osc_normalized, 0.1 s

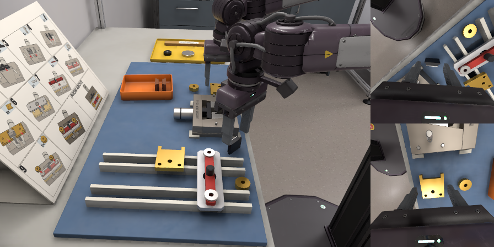R 417 -141 44, 0 1 -100, 100 1 0, 70. L 398 132 64, 0 0 -100, 68 73 0, 52. Base. Camera 490 641 450, 3 -81 -59, -100 -5 2

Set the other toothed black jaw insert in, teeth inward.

[0.006, 0.003, -0.034, -0.013, -0.005, 0.000, -0.27, -0.001, 0.001, -0.028, 0.000, 0.000, 0.000, 0.06, 0.000, 0.000, 0.000]
